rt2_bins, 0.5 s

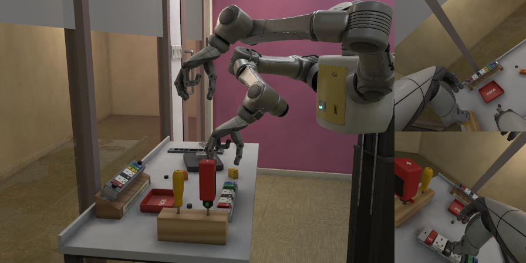R 595 229 974, 1 0 -100, 94 -33 1, 53, tips 13 16 134, 26 86 135, 7 86 136, -11 44 71. L 684 250 1189, 0 0 -100, -95 33 0, 54, tips 13 -16 134, 25 -86 135, 7 -86 136, -11 -43 71. Base. Camera 879 1396 1325, -16 -96 -21, -99 17 -2

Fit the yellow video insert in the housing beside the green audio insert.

0 128 128 155 128 128 128 123 128 128 128 128 128 128 128 128 128 128 128 128 128 128 154 128 128 128 120 128 128 128 128 128 128 128 128 128 128 128 128 128 128 128
